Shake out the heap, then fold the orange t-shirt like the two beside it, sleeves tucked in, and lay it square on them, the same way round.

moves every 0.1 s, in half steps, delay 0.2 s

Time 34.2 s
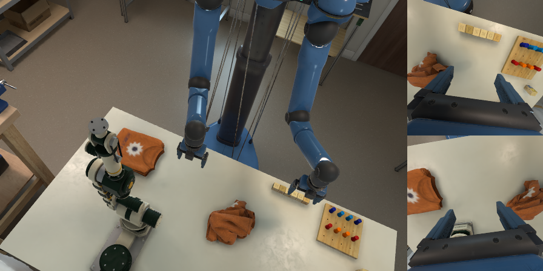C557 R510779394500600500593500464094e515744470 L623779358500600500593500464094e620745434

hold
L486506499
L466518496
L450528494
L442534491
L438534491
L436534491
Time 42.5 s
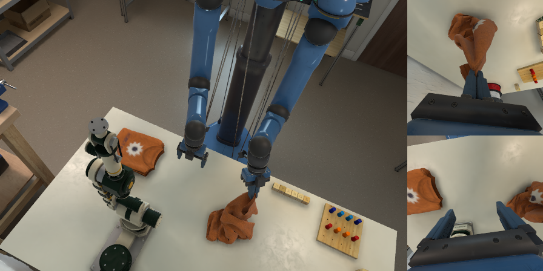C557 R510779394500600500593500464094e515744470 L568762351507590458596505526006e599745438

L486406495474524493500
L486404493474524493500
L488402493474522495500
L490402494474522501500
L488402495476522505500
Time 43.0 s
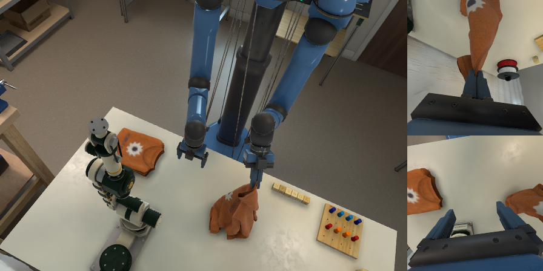C557 R510779394500600500593500464094e515744470 L564736350500577436600502502006e596744438

L490400496476520507500
L490400496478520507500
L488402495478520507500
L488404495478520507500
L490404496478518507500
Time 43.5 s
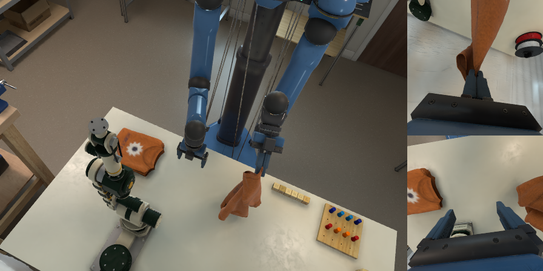C557 R510779394500600500593500464094e515744470 L561709348483560422598504482006e593740432

L492404498478518507500
L492408498480518505500
L494410498480518505500
L494412498480518507500
L494414498482516507500
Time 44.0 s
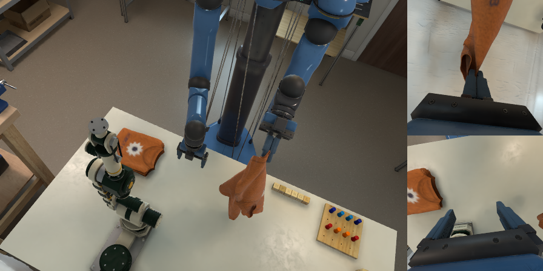C557 R510779394500600500593500464094e515744470 L558685347467543416594504465006e591733421

L494418500484516505500
L494426500484514503500
L498456500490508504500
L500486500
hold
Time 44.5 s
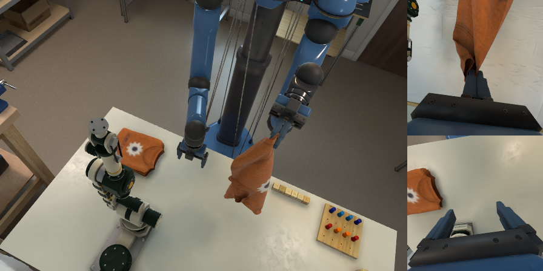C557 R510779394500600500593500464094e515744470 L556660347451525416586500450006e591723410

L500500502
hold
hold
hold
hold
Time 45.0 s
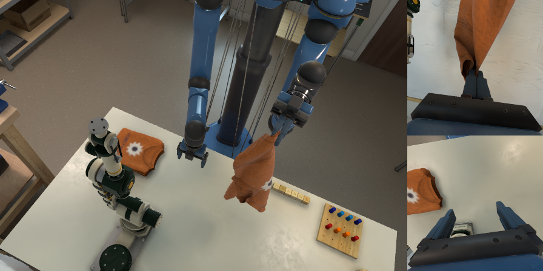C557 R510779394500600500593500464094e515744470 L556658347450524417586501449006e591723409

hold
hold
hold
hold
hold
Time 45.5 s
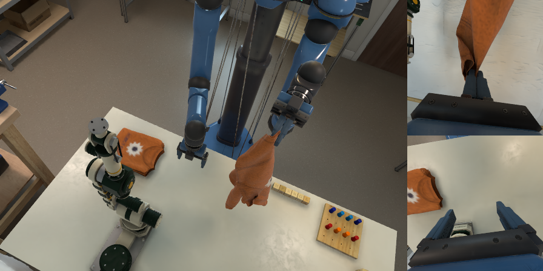C557 R510779394500600500593500464094e515744470 L556658347450524417586501449006e591723409

hold
hold
hold
hold
hold
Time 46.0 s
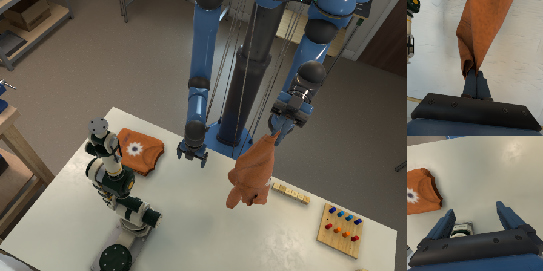C557 R510779394500600500593500464094e515744470 L556658347450524417586501449006e591723409

hold
hold
hold
hold
hold
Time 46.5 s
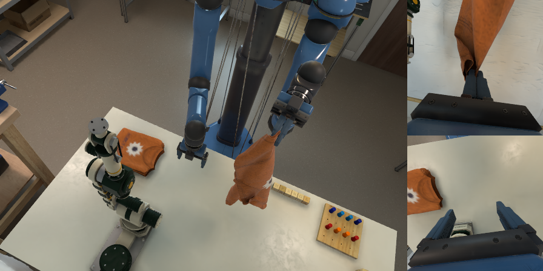C557 R510779394500600500593500464094e515744470 L556658347450524417586501449006e591723409

hold
R502484496492500492462
R504470492487500483500
R504464492485498479500
R504462492483498477500
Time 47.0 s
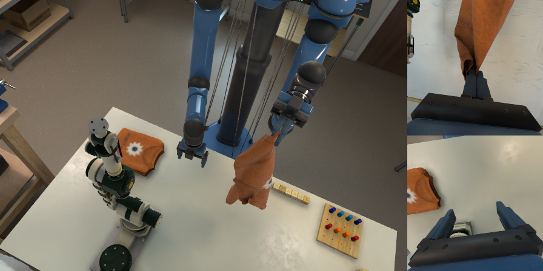C557 R510777393504600496593495464093e515744470 L556658346450524417586501449006e591723409

R504460490481500475500
R504458490481498475500
R504454490481498473500
R506454490479498473500
R507452488479498473500
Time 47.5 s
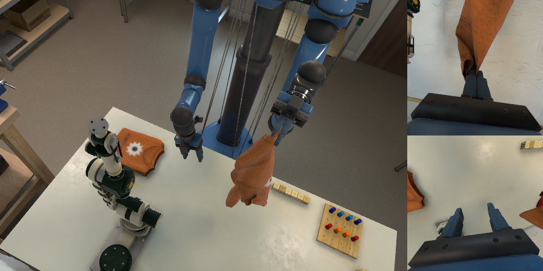C557 R512766390527594480590468469056e510745472 L556658347450524417586501449006e591723409

R505450488479500471500
R505448488477500471500
R504448490477498471500
R504446490477498471500
R504446490477498471500
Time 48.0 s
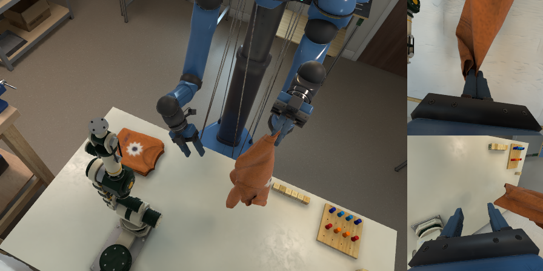C557 R513752387550578463577440479056e506746475 L556658347450524417586501449006e591723409

R504446490479498471500
R504446490479498471500
R502448490479500471500
R502450492479500473500
R502450494479498475500
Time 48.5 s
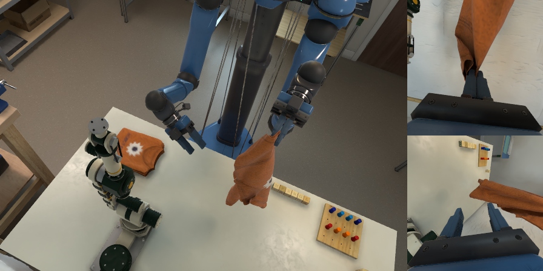C557 R514737384569552450558419495056e502746477 L556658347450524417586501449006e591723409

R502450494479498475500
R502452494481498475500
R502456494483500475500
R500458494483500477500
R500462496485498481500
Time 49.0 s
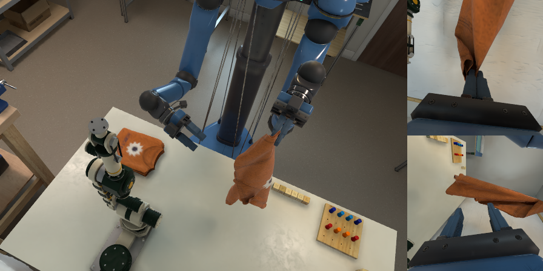C557 R515723382579524444537408512056e501746478 L556658347450524417586501449006e591723409

R500476498491500488500
hold
hold
hold
hold
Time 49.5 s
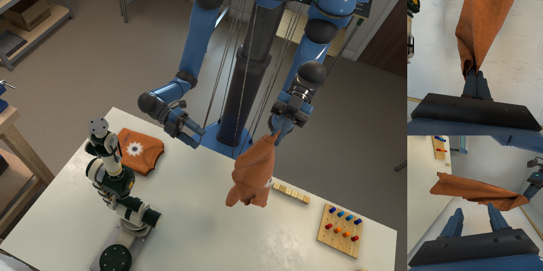C557 R515717382581509442525405520056e501746479 L556658347450524417586501449006e591723409

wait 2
R504492492490496506488
R507484482482494509500
R509480476478494509500
R509478476475494511500
R511478477473492511500
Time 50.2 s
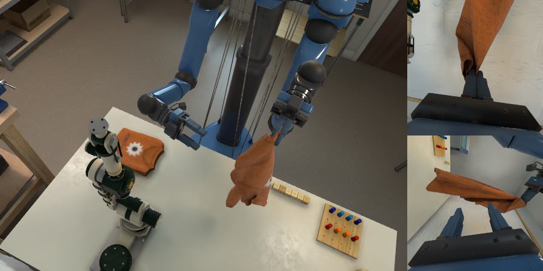C557 R516715379583508444529409530055e500745477 L556658347450524417586501449006e591723409

R511476477471492511500
R509476474471492513500
R511476475471492513500
R511476473471492513500
R511476473469492513500
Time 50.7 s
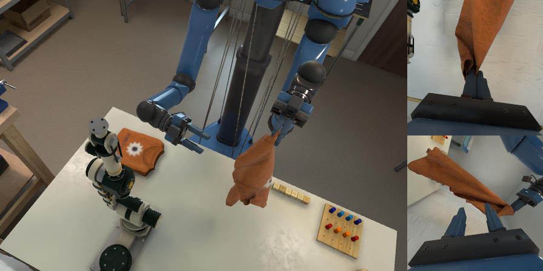C557 R518709372586503449535424555044e498741469 L556658347450524417586501449006e591723409

R511474473469492513500
R513474473469492513500
R513474473469492515500
R511476473469494513500
R509476472469494513500
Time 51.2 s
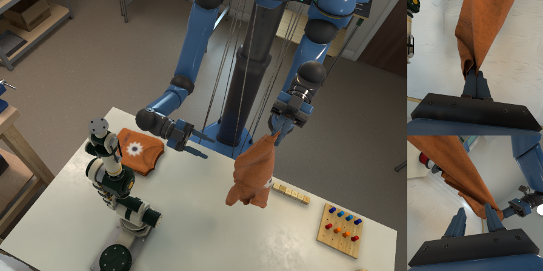C557 R522702364590500456537448577044e496735459 L556658347450524417586501449006e591723409

R511476475471492513500
R511476475471492513500
R509478474471492513500
R509480476473494511500
R509482478475494511500
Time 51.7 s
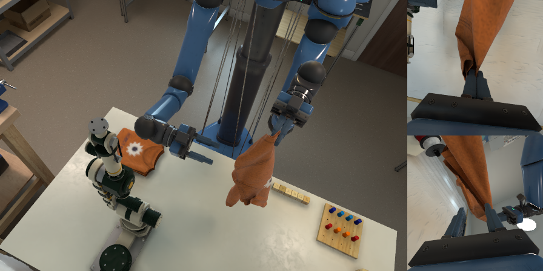C557 R525696356593499463535477591044e495726449 L556658347450524417586501449006e591723409

R509482480477494511500
R509482482480494509500
R504490490488498505500
hold
hold
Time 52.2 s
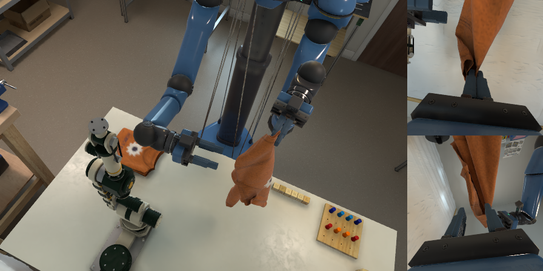C557 R527691351595500469531500595044e495717441 L556658347450524417586501449006e591723409

R500498502
hold
hold
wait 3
R516498495
R531498489
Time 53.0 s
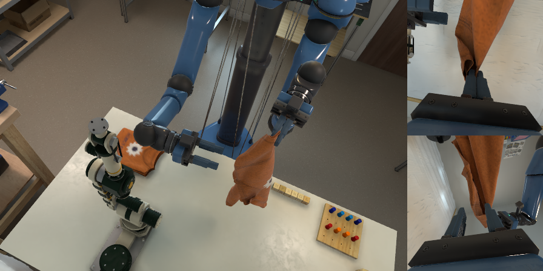C557 R527691351595501469531500595044e495717441 L556658346450524417586501449006e591723409

R541498486500498500500
R543498484
R543500484
R541500486
R539498486500500498500
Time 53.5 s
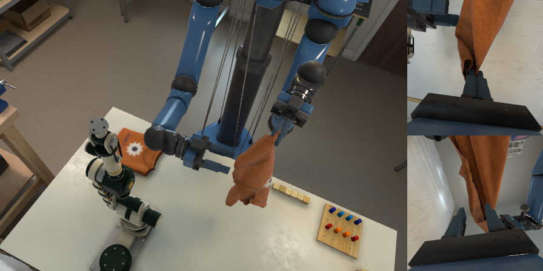C557 R535691347595501469531500595044e499715439 L556658347450524417586501449006e591723409

R533498488
R520498493
hold
R500500502
hold
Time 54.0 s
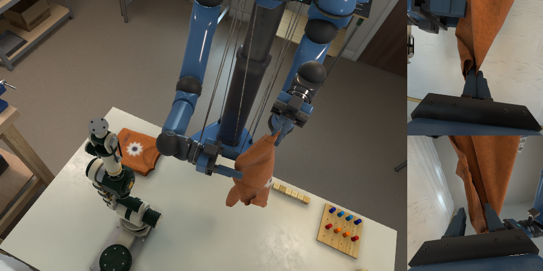C557 R545691344595500470530500595044e503714437 L556658347450524417586501449006e591723409

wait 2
R500500500500500500460
R500500500500500500460
R500498502500500500460
R500498502500500500461
hold
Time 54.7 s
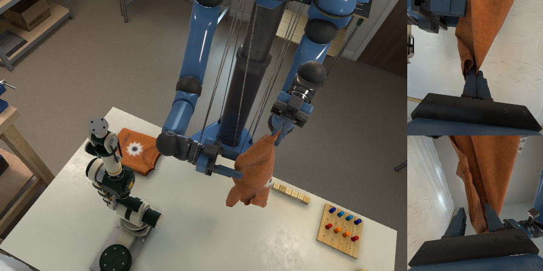C557 R544691344595500470530500595039e503714437 L556658347450524417586501449006e591723409

hold
hold
hold
hold
hold
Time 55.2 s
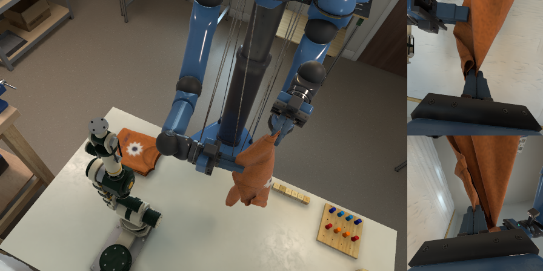C557 R544691344595500470530500595006e503714437 L556658347450524417586501449006e591723409

hold
hold
hold
hold
hold
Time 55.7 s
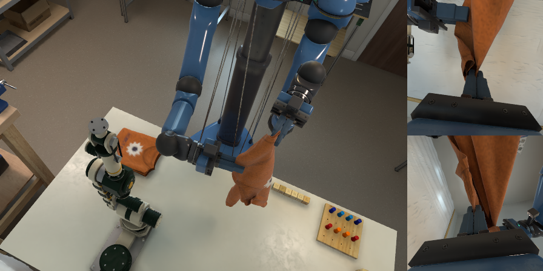C557 R544691344595500470530500595006e503714437 L556658346450524417586501449006e591723409

hold
hold
hold
hold
hold
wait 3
